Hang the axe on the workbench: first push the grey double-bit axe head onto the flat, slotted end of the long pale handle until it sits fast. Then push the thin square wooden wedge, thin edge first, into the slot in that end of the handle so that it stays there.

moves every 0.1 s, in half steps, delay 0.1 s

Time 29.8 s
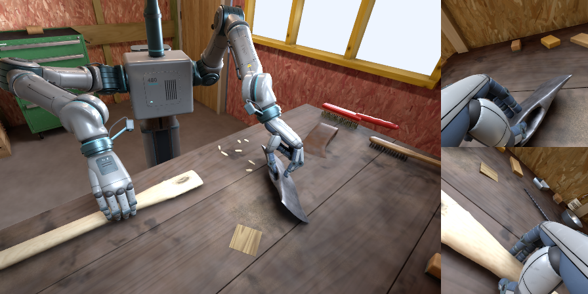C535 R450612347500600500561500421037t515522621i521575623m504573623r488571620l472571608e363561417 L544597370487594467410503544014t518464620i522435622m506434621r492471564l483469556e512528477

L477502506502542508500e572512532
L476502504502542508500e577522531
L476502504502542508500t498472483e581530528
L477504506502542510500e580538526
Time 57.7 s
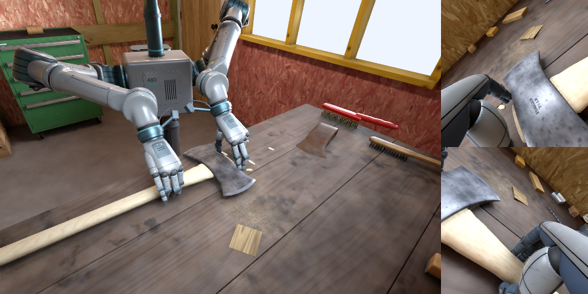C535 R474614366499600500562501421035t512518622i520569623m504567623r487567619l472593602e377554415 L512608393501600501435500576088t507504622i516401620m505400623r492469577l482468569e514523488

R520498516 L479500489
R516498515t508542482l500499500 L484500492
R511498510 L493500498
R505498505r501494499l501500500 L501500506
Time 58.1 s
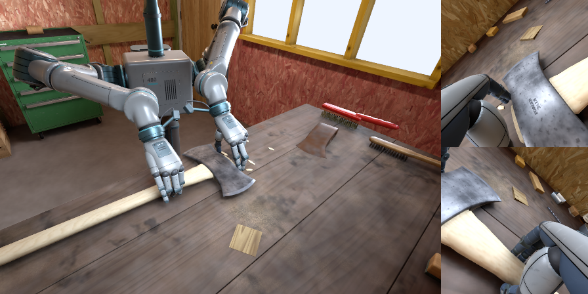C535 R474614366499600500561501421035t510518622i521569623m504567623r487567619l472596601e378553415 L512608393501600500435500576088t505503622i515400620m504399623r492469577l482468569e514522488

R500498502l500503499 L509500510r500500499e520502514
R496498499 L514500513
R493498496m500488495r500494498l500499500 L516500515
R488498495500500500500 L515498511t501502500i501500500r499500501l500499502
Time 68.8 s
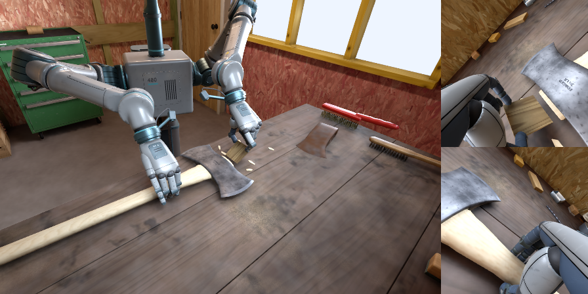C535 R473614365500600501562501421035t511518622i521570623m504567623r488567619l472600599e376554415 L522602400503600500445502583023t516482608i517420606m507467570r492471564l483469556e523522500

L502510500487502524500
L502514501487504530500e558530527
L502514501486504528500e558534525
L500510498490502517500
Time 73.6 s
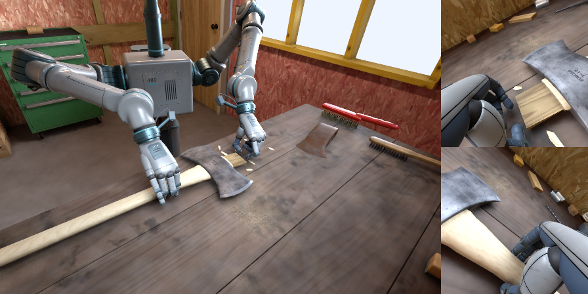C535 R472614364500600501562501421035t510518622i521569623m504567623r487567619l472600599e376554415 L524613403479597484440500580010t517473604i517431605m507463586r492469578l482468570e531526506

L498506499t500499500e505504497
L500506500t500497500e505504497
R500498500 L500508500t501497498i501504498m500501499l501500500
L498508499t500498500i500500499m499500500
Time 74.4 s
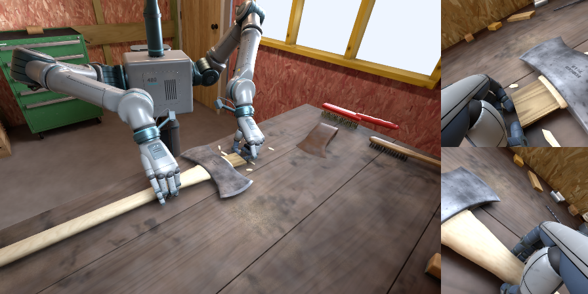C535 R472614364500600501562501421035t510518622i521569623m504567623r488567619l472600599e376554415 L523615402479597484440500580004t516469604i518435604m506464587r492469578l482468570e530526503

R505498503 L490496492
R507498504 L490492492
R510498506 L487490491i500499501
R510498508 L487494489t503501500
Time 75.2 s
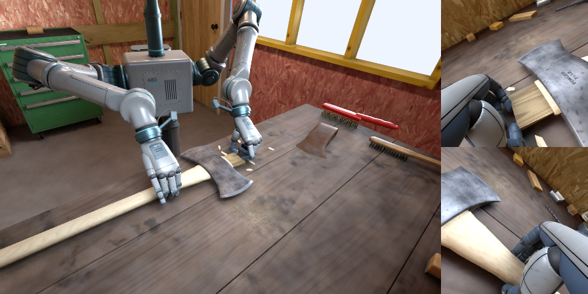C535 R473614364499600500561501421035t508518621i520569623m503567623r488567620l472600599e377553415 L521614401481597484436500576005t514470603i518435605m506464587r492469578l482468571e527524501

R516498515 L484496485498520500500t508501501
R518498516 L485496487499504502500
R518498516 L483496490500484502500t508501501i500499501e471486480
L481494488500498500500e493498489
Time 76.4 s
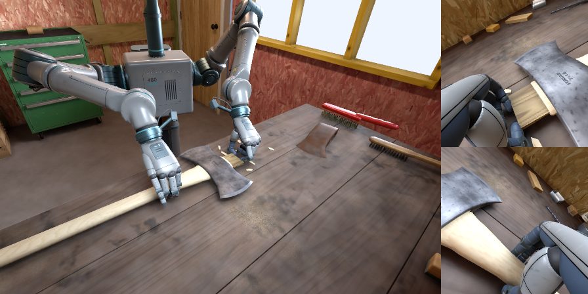C535 R473614364499600500561501421036t507518621i519569623m503567623r487567619l472600599e376554415 L520614400480597484439500580006t517470604i518435605m506464587r492469578l482468571e528525500

L485496491500488500500t509500500
R519498518 L483498490500478500500
L485498489500496500500
L486496487499520502500t511500501
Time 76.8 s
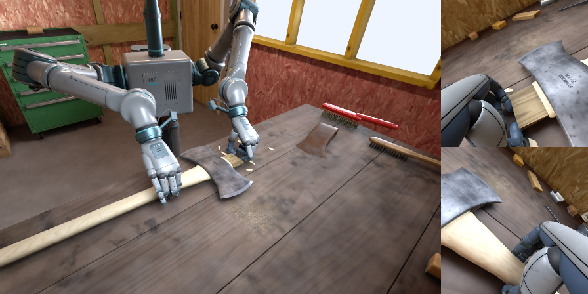C535 R473614364499600500561500421036t507518621i519569623m503567623r487567619l472600599e377554415 L520614400481597483433500574005t515470603i518435605m507464587r492469578l482468571e523523499

L489496488499528502500e549530509
L487496489500524500500t511500501i500499500
L485496489500500500500t509500501
L482498492500478500500
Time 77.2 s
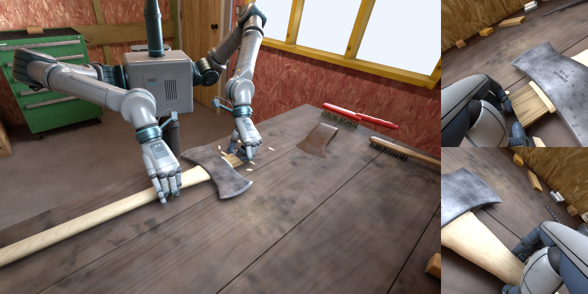C535 R473614364499600500561501421036t507518621i519569623m503567623r487567619l472600599e376554415 L520614399478597485444500583006t519471604i518435604m507464587r492469578l482468571e531527501

L482498492500472500500
L485498491502478500500
L487498489500498500500i500499501
L487496489500518500500
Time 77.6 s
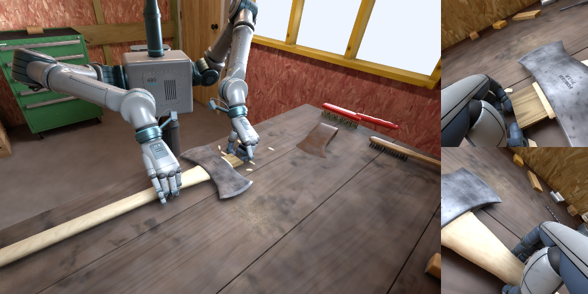C535 R473614364499600500561500421036t507518621i519569623m503567623r487567619l472600599e377554415 L520614399481597483433500574006t516470603i518434605m507464587r492469578l482468571e523523499

L489498490500516500500
hold
Lt511499501
hold
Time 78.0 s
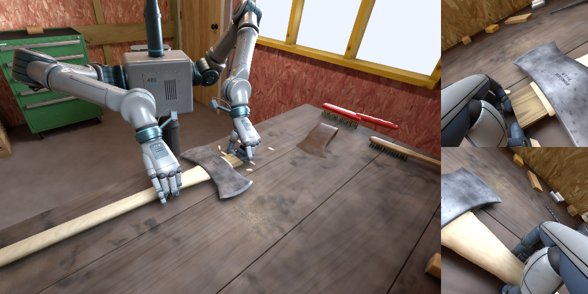C535 R473614364499600500561500421036t507518621i519569623m503567623r487567619l472600599e377554415 L520614399480597484440500580006t517470604i518434605m507464587r492469578l482468571e527525500

R518498516
R514498513 L493498498e504502499
R509498510 L500498502e510504506
R506498507 L503498505e503500505
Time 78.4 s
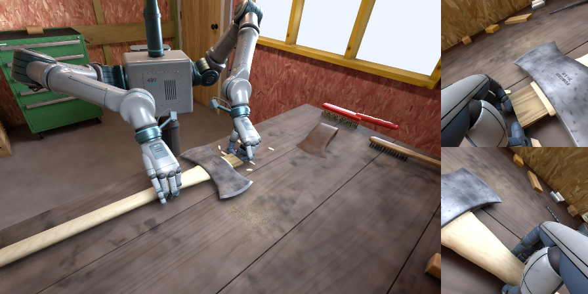C535 R473614364499600500562501421036t508518622i520569623m504567623r487567619l472600599e376554415 L520614400479597484440500580006t520470604i518434605m506464587r492469578l482468571e529526501

R503498505 L508498506500500500500i500501500e501498506
R503498505 L517490512t506500501e509502518
R503498505 L525482519e516504531
L520486516e512504524
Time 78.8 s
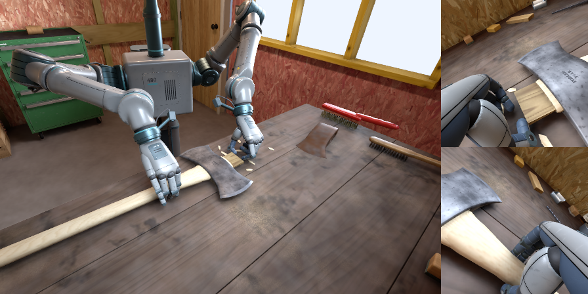C535 R473614364500600501562501422036t509517622i520569623m504567623r487567619l472600599e376554415 L523613402479596484440500580006t527470605i518434606m507464587r492469578l482468571e530526504

Lt493500499
Lt491500499
L500498500t492500499
Rt506533489i500481495m500491497r500497499 Lt495506500i499495500
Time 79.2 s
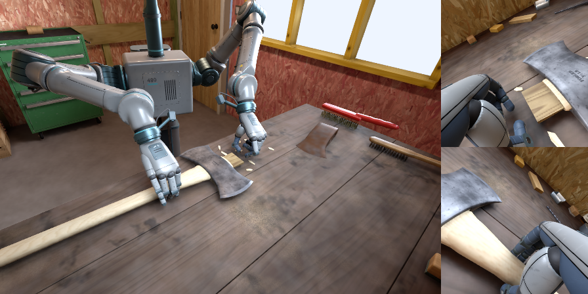C535 R473614364500600501562501422036t510517622i520569623m504567623r487567619l472600599e376554415 L525612403479597484440500580005t520470604i518434605m507464587r492469578l482468571e532527507

R500500502t502512498i500493499m500497499r500499500 L503494503t496517505i497484504
R500500500t500499500i500501500m500501500r500501500 L503488503501500498500t498519513i497478514
Rt500497500i500503500m500504500r500503500 L503480503504500493500t497531516i497470512
Rt500496500i500505500m500505500r500505500 L505472503506500490500t499524511i500478506
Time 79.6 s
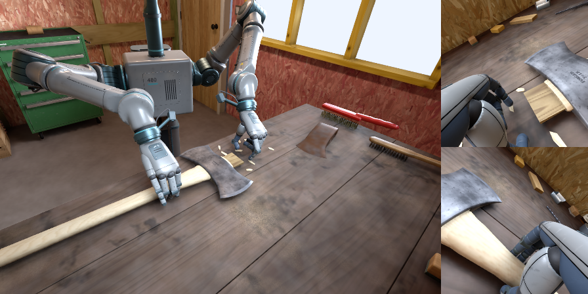C535 R473613364500600501562501422040t509515622i520571623m504568623r487568619l472600599e376555415 L525610403480597485440500580033t516487614i515415616m506464587r492469578l482468571e532526507

Rt503488499i500518499m500514500r500517500l500501500 L505468503506500490500t501516504
Rt506478499i500526497m500525500r500523501 L507464504506500492500t502507500i501496499
Rt505477499i500526495m500526500r500528501l500501499 L507462504508500492500i501498500e498498511
Rt503487500i501516496m500523499 L507462504508500490500t499502500e498498509
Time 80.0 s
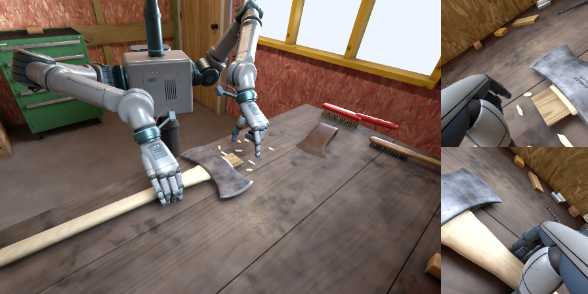C535 R473613364500600501562501422078t513498621i521593622m504589623r487588620l471601599e376555415 L527603405487599490440500580063t517509622i515397618m506464587r492469578l482468571e530525509

Rm500512499 L505460503506500490500t498501500
Rr500505499 L505458503506500492500
R500490500m500501500 L507456502506500492500
R498478500 L507458502506500492500e501500504
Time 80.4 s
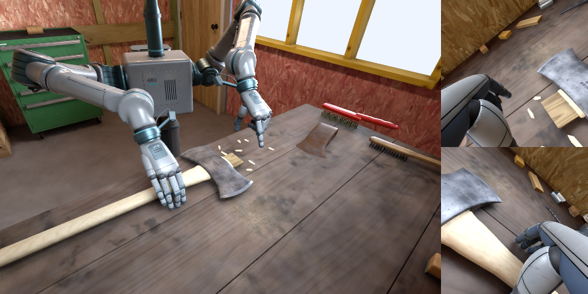C535 R473613364500600501562501422093t515490622i521604619m504605622r487604620l472601599e376555415 L528594406493600495439500580065t515510622i516397619m506464587r492469578l482468571e529524511

R497464503 L505460503506500492500e507504504
R493450504 L505464503506500492500e507504502
R483440504 L505474503504500493500
R472434505 L502482501
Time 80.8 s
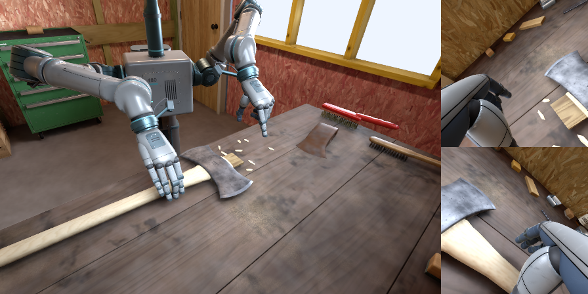C535 R472605365500600501562501422093t515490622i521604619m504605623r487605620l472601599e375552416 L529586407499600499439500580065t515510622i516397619m506464587r492469578l482468571e529524512

R466430504
R464430503e473490515
R470444503 L502500500
R480462501
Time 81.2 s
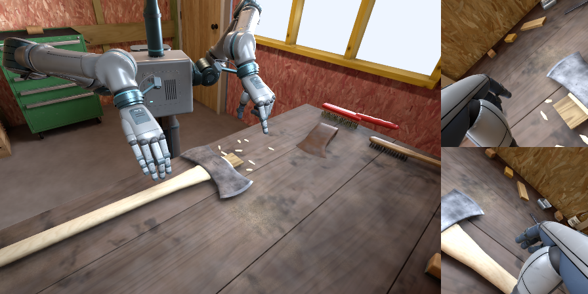C535 R464589366500600500562500422093t515490622i521604619m504605623r487605620l472601599e368549420 L529584407500600500439500580065t515510622i516397619m506464587r492469578l482468571e529523512

R490480500
L500500500
hold
hold
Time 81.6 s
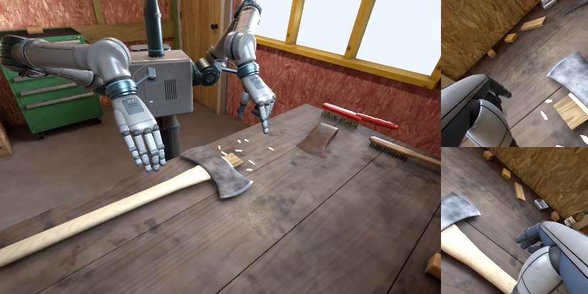C535 R462586366500600501562501422093t515490622i521604619m504605623r487605620l472601599e367548421 L530584407500600500439500580065t515510622i516397619m506464587r492469578l482468571e529524512

hold
hold
hold
hold
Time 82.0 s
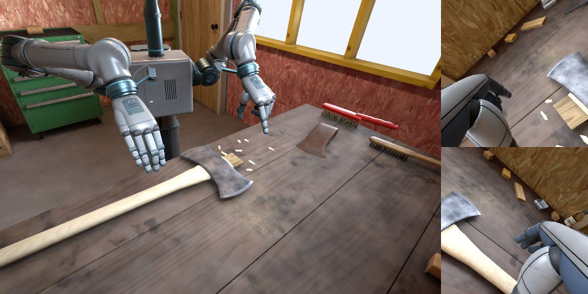C535 R462586366500600501562501422093t515490622i521604619m504605623r487605620l472601599e368548421 L530584407500600500439500580065t515510622i516397619m506464587r492469578l482468571e529523512

hold
hold
hold
hold
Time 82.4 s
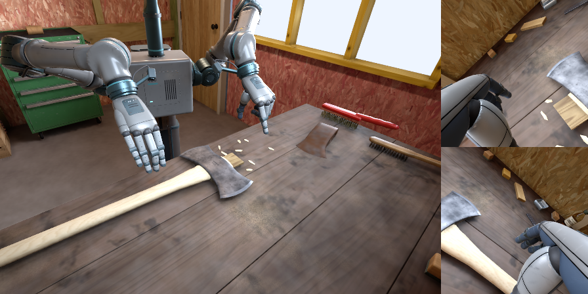C535 R462586366500600501562501422093t515490622i521604619m504605623r487605620l472601599e368548421 L530584407500600500439500580065t515510622i516397619m506464587r492469578l482468571e529523512

done
